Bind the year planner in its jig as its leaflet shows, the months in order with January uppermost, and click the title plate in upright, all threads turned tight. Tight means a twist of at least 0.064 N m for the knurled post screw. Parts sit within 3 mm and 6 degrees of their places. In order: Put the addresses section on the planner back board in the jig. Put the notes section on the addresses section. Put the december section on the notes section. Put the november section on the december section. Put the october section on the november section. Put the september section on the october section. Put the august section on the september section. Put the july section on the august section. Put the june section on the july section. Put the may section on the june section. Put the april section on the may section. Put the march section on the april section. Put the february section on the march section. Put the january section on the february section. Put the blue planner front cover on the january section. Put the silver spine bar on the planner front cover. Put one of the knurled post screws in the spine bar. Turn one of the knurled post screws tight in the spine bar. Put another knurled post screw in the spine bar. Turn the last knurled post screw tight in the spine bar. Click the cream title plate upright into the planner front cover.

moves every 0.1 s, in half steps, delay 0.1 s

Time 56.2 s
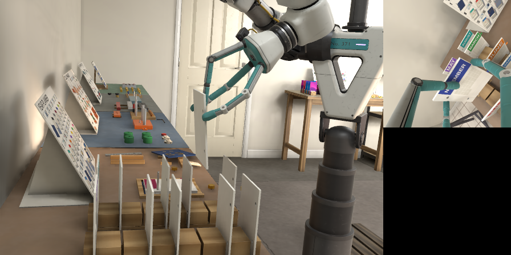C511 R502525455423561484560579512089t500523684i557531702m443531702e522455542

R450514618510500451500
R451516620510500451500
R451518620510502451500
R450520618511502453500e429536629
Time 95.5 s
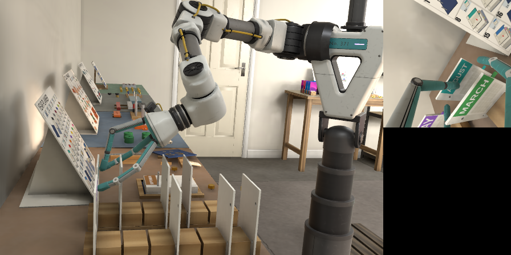C511 R448568472414548482547587510108t500523684i568540699m432539700e500482559

hold
hold
hold
Ri490494502m511494502
hold
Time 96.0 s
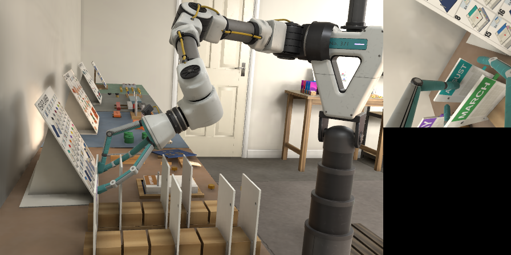C511 R447569472414548482547588510107t500523684i568539699m432539700e500483559

Ri490494502m511494502
Ri490494501m510494501
Ri489494501m510494501
Rm511494501
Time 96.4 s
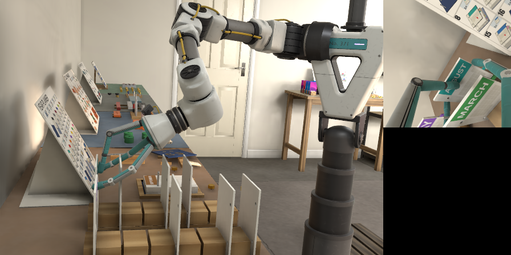C511 R447569472414548482547587510090t500523684i558532701m443532702e500483559

hold
Rm510497501
hold
Rm510498500
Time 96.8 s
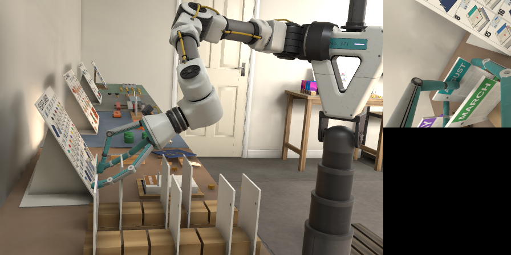C511 R447569472414548482548587510089t500523684i557531702m444530703e500483559

hold
hold
R502468501
R502438501e497466509
R502398501e498440520
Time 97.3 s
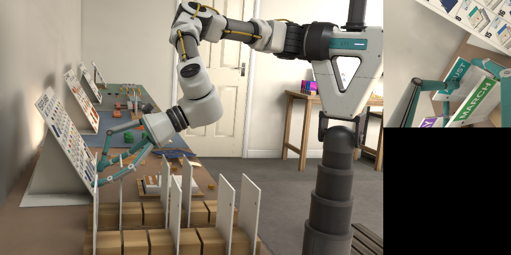C511 R447567472414548482547588510088t500523684i558531702m444530702e500482559

R504370501
R504352499
R505348503501500498500
R507360515503500491500
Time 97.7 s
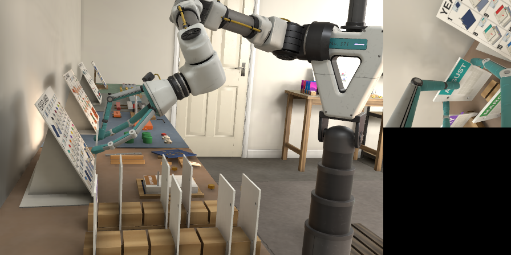C511 R447546472414548481547588510088t500523684i558530702m444530702e499471564

R508378527505500482500
R511420543508500470500
R513462555509500462500
R514496560509500455500e478496565
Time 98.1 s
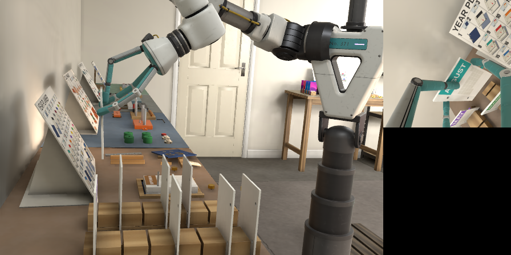C511 R449529477421559483557581512088t500523684i558530702m444530702e498461573

R513510563509500453500e477508561
R516516564509500453500
R516518564511500453500
R516520564510500451500
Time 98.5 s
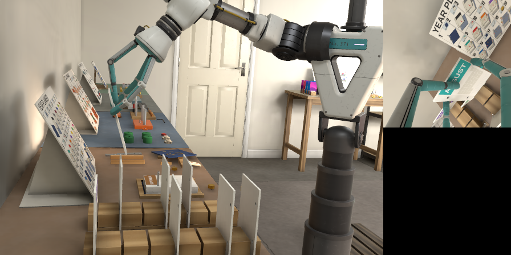C511 R452533487439578487576563516088t500523684i558530702m444530702e494462584

R516522564510500451500
R517524564510500451500
R518526566511500453500
R517530564511500453500
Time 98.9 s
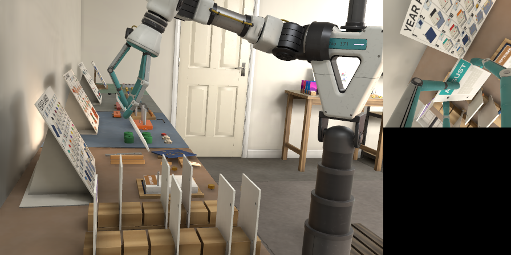C511 R456538499463592492590538519088t500523684i558530702m444530702e491466592

R517538564511500453500
R517546564511500453500
R519552563511500453500
R521562562511500453500
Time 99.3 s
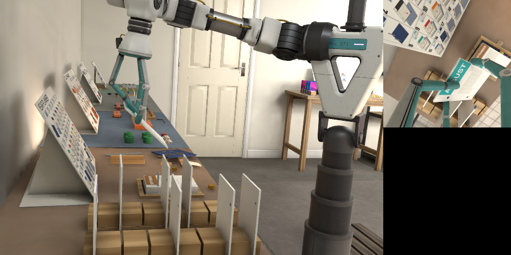C511 R460545509489599498597511521088t500523684i558530702m444530702e489472598

R523574562511500453500
R523586560511500453500
R523594560510500451500
R525600559508500451500e496562495
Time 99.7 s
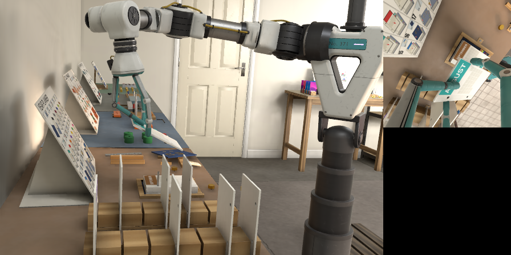C511 R465558520516599504596483521088t500523684i558530702m444530702e487480600

R527602561509502453500e496566489
R529604560509502453500
R528604558510500457500
R522592544506500467500
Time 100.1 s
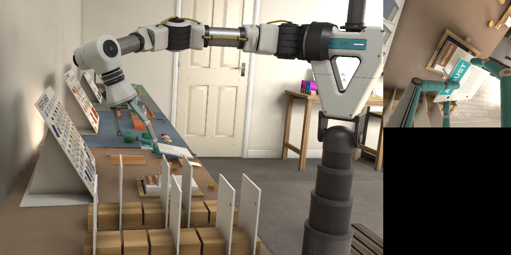C511 R471575530543590509588456519088t500523684i558530702m444530702e487491599

R515576527
R510546512501500491500
R507522504
hold
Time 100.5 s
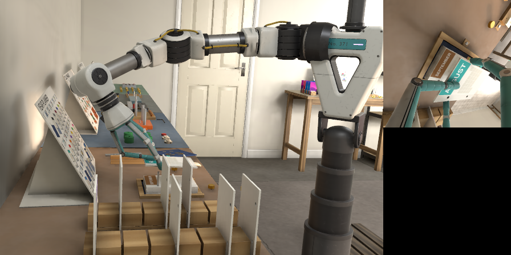C511 R473587535553584511582446518088t500523684i558530702m444530702e487500596

R502500501501500502500
hold
R502496501
R504500501
R509506501501502502500
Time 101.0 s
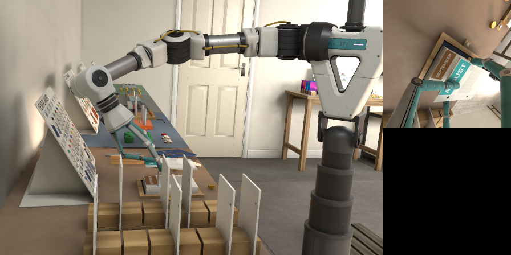C511 R473588535553584511582446518088t500523684i558530702m444530702e487501596

R509512501501502504500
R507512502
R505510503
hold
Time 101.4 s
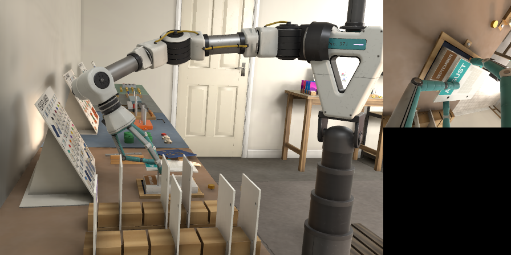C511 R474590535552585511583447517088t500523684i558530702m444530702e487501596

hold
R502500501
hold
R502498499
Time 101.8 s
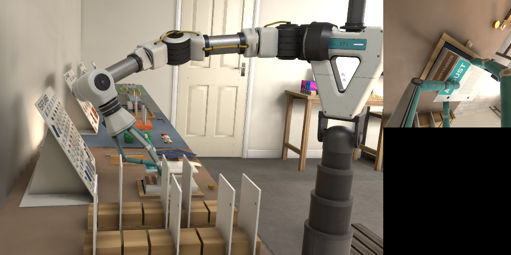C511 R474591535552585511583447517088t500523684i558530702m444530702e487502596

R502498499
R504498499
hold
R506498500
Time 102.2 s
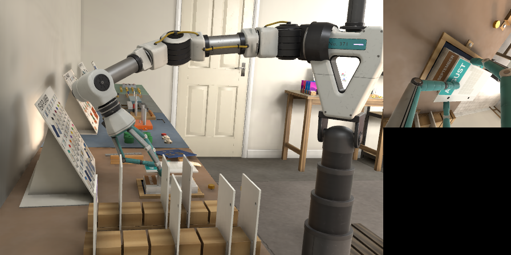C511 R474591535552585511583447517088t500523684i558530702m445530702e488502596

hold
R505498503
R505498503
R503502503
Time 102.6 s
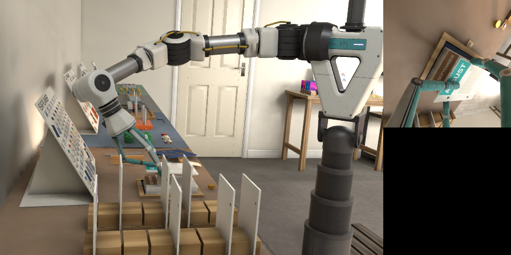C511 R474592535552585511583447517088t500523684i558530702m444530702e488502596

hold
hold
hold
hold
R504506501
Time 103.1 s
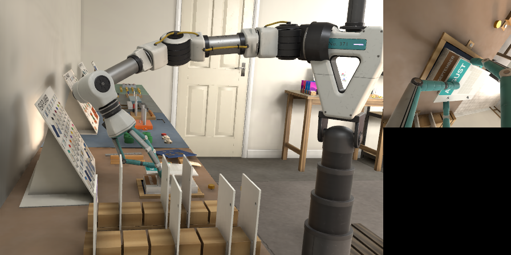C511 R474592535552585511583447517088t500523684i558530702m444530702e488502596

R504514501
R504520501
R502520501
R502520501
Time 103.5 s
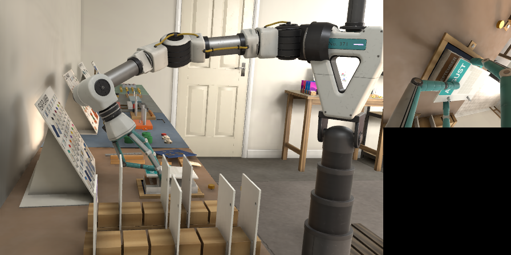C511 R474595535552585511583447517088t500523684i558530702m444530702e488503596

R502520501
R504522501
R504520501
R504512501
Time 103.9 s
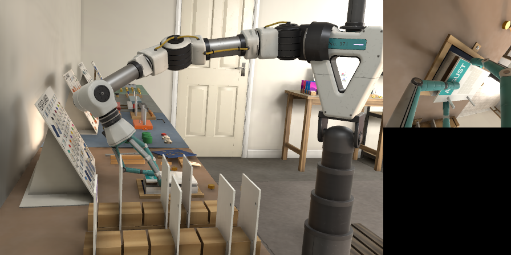C511 R474599535552585511583447517088t500523684i558530702m444530702e488505594

hold
hold
hold
R502498501i507504500m493504500
Ri511506499m490506499
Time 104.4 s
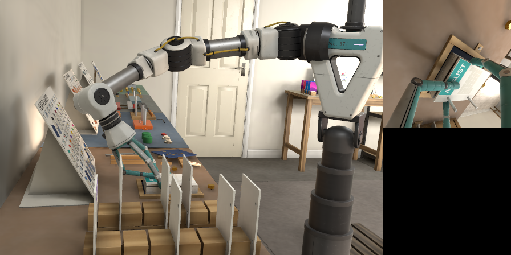C511 R474600535552585511583447517088t500523684i558530702m444530702e488506594

Ri511506498m489506498
Ri509506498m490506498
Ri503504499m495504499
Ri500503500m499503499
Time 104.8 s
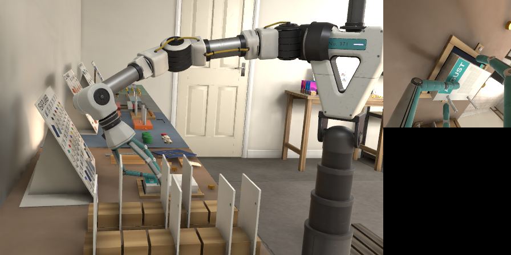C511 R474601535552585511583447517108t500523684i570537700m431537701e489507594

Ri498501500
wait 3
R504456501
R508416498499500502500
R515384489496500514500
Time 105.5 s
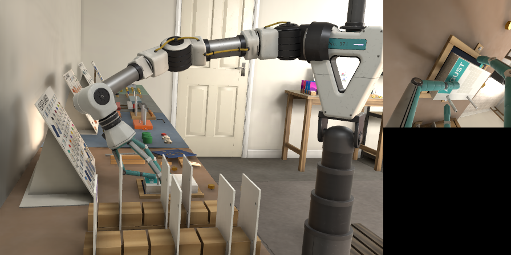C511 R474599535552585511583447517108t500523684i569539700m432539700e488506594

R526378482496500526500
R537388472492500536500e494418561
R543402468492500542500e497428553
R546414467491500545500
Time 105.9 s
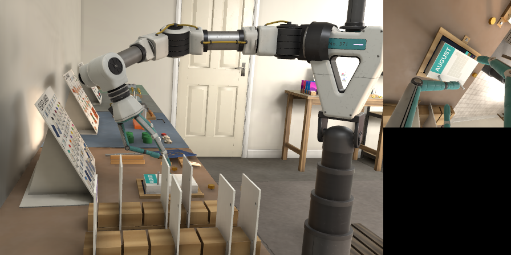C511 R476581532541591509589458518108t500523684i569539700m432539700e486494604

R548420464491500545500
R548422464491500545500
R551424461491500545500
R552430457489500545500
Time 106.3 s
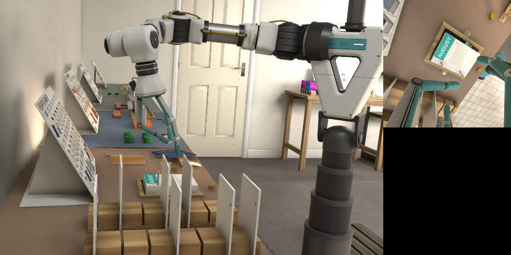C511 R482568526516599504597484519108t500523684i569539700m432539700e487484610

R554436450489498545500
R557444441491498545500
R560452431491500545500e510452432
R564464415491500547500e515450407
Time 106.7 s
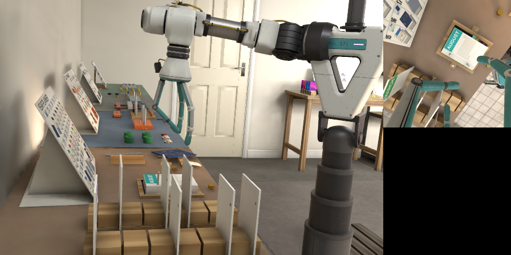C511 R488558517490599498597511520108t500523684i569539700m432539700e487477607

R569474404491500547500e526452379
R573484390491500547500e538456357
R574492381489500545500e552464342
R577496376489498545500
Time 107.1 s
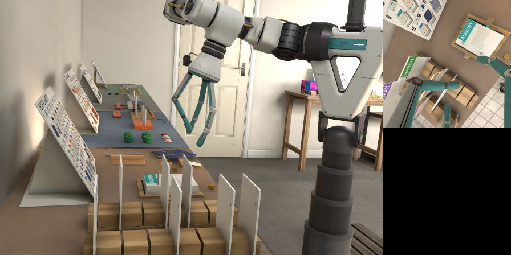C511 R497553502464593493591537519108t500523684i569539700m432539700e491468587

R577500376489498545500
R577502376489498547500
R577504376489500547500
R577504376489500547500
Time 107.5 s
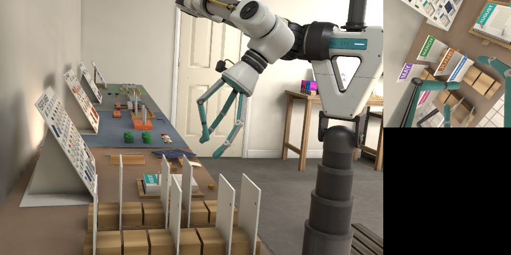C511 R507552480441580488578560516108t500523684i569539700m432539700e504464559

R579504375489498547500e636522356
R578506378489498547500e647530367
R573506383488498543500e644544384
R554502418491498532500
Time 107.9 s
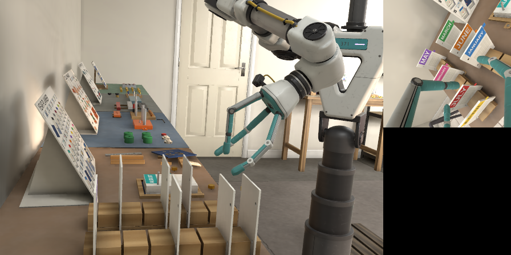C511 R518552459422561485559579513108t500523684i569539700m432539700e526468533

R531500457
hold
hold
hold
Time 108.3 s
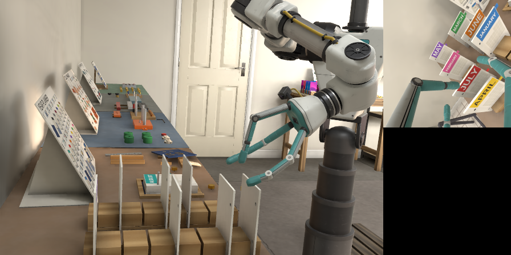C511 R524552448414549483548587510108t500523684i569539700m432539700e539472524

hold
hold
R500524500
R496554499
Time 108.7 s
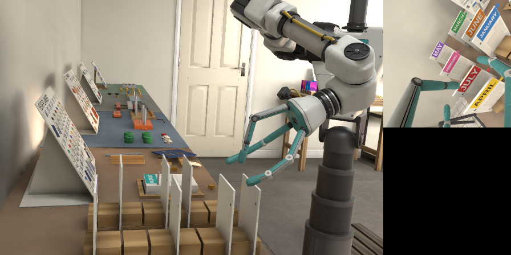C511 R524552448414549482548587510108t500523684i569539700m432539700e539472524

R493578498
R491582497
R482566495
R475546495
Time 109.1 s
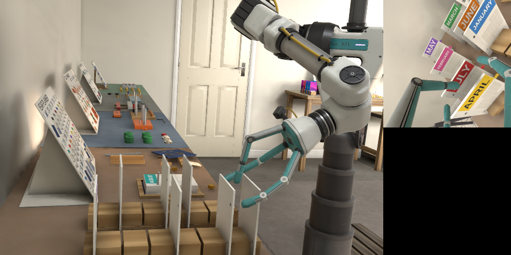C511 R522564448414549482548587510108t500523684i569539700m432539700e540479522

R480526496
R489510499
hold
hold
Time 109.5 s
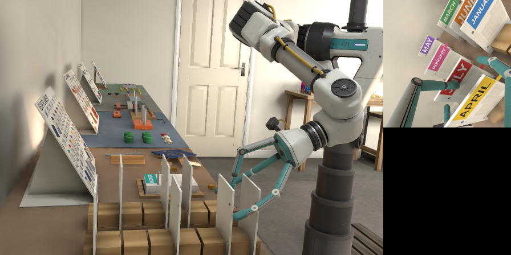C511 R519569447414549482548587510108t500523684i569539700m432539700e539484522

Ri495498500m505497500
Ri489494502m511494502
Ri489494502m511494502
Ri489494501m511494501
Ri489494501m511494501
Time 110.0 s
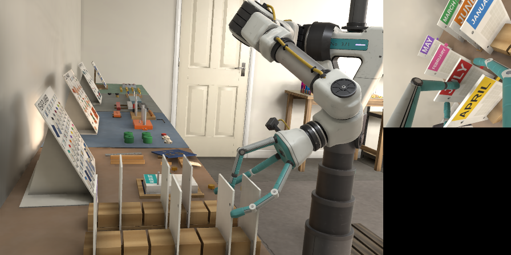C511 R519569447415549482548587510094t500523684i559534701m441534701e539484522

Ri489494501m511494501
Ri489495501m511495501
Ri489498500m511497500
Rm510499500
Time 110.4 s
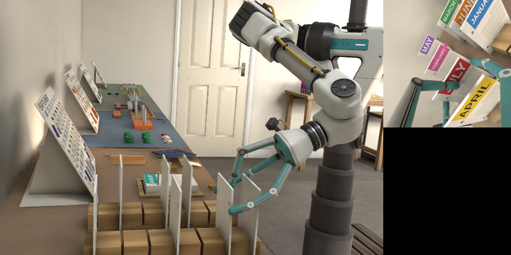C511 R519569447415549482548587510088t500523684i557530702m444530702e539484522

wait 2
R502468501
R502436501
R502394499
R502366501
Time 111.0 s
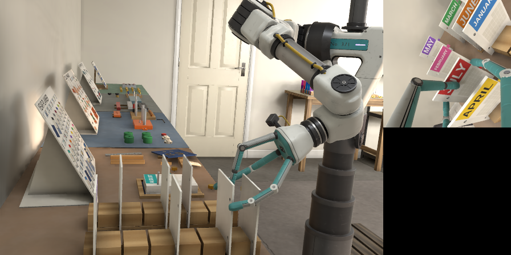C511 R519565447415549482548587510088t500523684i557531702m443530702e538481522

R504350501
R501344504e494406529
R496346514501502496500
R486358529503502489500
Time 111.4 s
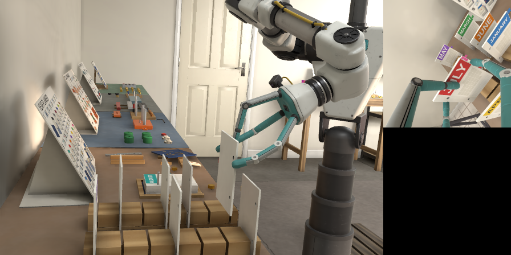C511 R519543447415549482548587510088t500523684i557530702m443530702e536467527

R468402560505502475500
R452452588508500464500
R439490607509500455500
R435508614509500453500
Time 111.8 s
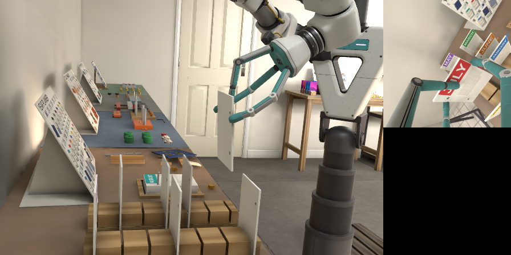C511 R515525455421559484558581512088t500523684i557530702m443530702e526454539

R435514616511500453500
R438516617510500451500
R437518616510502451500e407532640
R437520616510502451500e418538642
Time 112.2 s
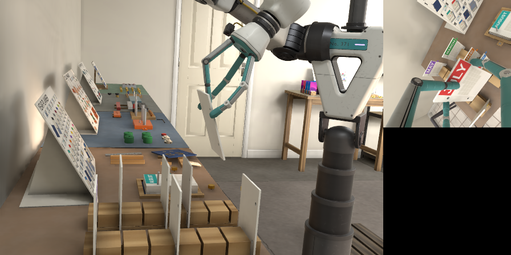C511 R504529475440579487577562516088t500523684i557530702m443530702e506456561

R439522615511500453500
R439524615513500452500
R439526615512500450500
R440530611510500451500
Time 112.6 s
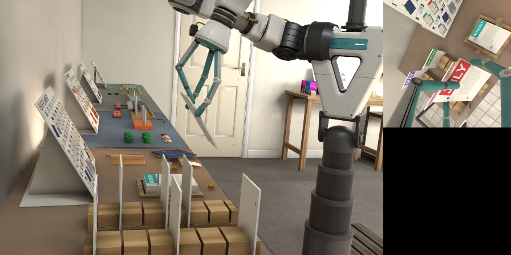C511 R495534495464593492591537519088t500523684i557530702m443530702e494462585

R442542604510500451500
R445554594511500453500
R448570583511500453500
R451584572511500453500
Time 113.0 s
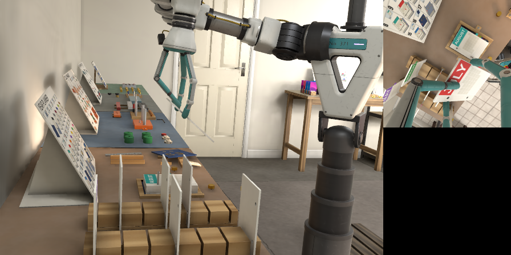C511 R487541513491600498598509520088t500523684i557530702m443530702e488473603

R454598562510500451500e492558523
R458610555510500451500
R459616550511502453500
R460618548511502453500
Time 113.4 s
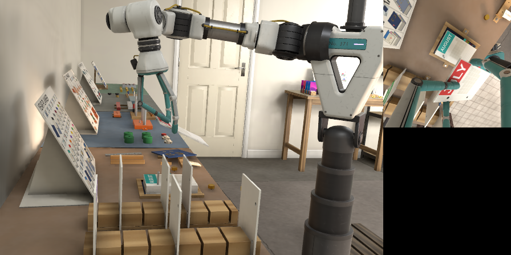C511 R480557524520598504596480520088t500523684i557530702m443530702e487482608

R462620547509500453500
R465618544507500456500
R477604534505500469500
R487582521503500482500
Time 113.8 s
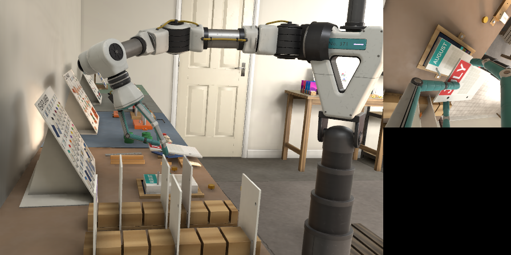C511 R475577532546588509586453518088t500523684i557530702m443530702e487495601

R499550511
hold
hold
hold
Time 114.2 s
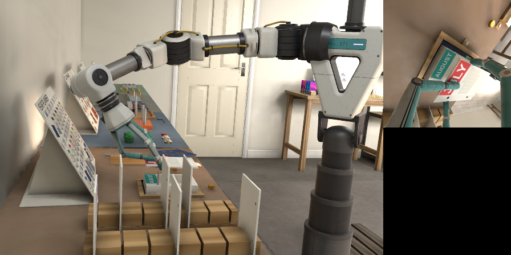C511 R474588535553584511582446517088t500523684i557530702m443530702e487502597

hold
R502504499501500502500
R502510499501500504500
R504514501
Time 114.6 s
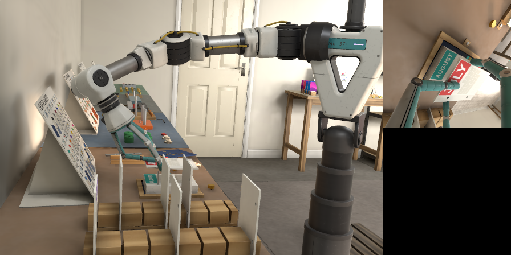C511 R474588535553584511582446517088t500523684i557530702m443530702e487502597

R504512501
R505508503
R503504503
hold
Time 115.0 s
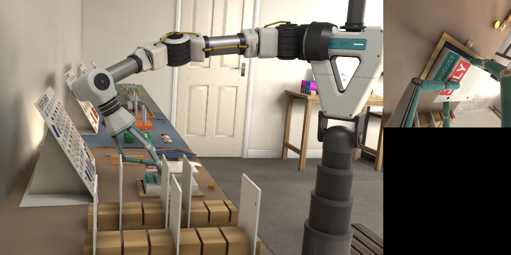C511 R474591535552585511583447517088t500523684i557530702m443530702e488503597

hold
R501498502
R502498499
hold
R504498499
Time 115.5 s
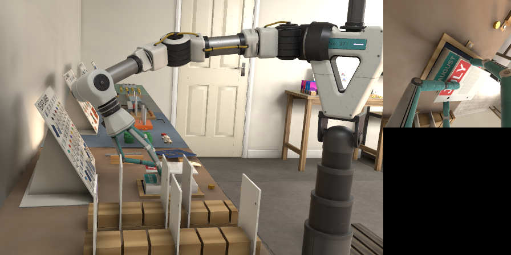C511 R473591535552585511583447517089t500523684i557530702m443530702e488503596

hold
R506498500
hold
R505498503
